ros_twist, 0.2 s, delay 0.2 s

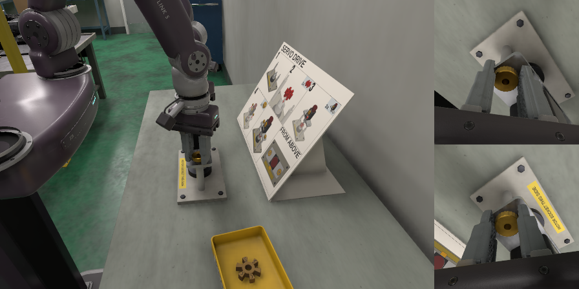R 384 -59 118, -1 0 -100, -89 45 0, 28. L 395 94 118, -1 1 -100, 66 -75 -1, 30. Base. Camera 378 -579 489, 8 83 -55, 99 -12 -4

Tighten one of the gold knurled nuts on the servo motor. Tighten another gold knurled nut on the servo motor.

right_twist: {linear: {x: 0.000, y: 0.000, z: 0.000}, angular: {x: 0.00, y: 0.00, z: 0.00}}
right_gripper: {position: 0.000}
left_twist: {linear: {x: -0.010, y: 0.009, z: 0.001}, angular: {x: -0.01, y: -0.01, z: 2.09}}
left_gripper: {position: 0.045}
cmd_vel: {linear: {x: 0.000, y: 0.000}, angular: {z: 0.00}}
